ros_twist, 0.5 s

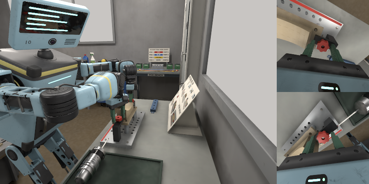R 452 7 129, 0 0 -100, -50 -87 0, 52. L 453 261 129, -1 0 -100, -17 99 0, 52. Base. Camera 714 -667 508, -21 93 -32, 98 21 -2

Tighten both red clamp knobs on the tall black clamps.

right_twist: {linear: {x: 0.000, y: 0.000, z: -0.001}, angular: {x: 0.00, y: 0.00, z: 2.13}}
right_gripper: {position: 0.052}
left_twist: {linear: {x: 0.000, y: 0.000, z: 0.000}, angular: {x: 0.01, y: -0.01, z: 2.13}}
left_gripper: {position: 0.052}
cmd_vel: {linear: {x: 0.000, y: 0.000}, angular: {z: 0.000}}
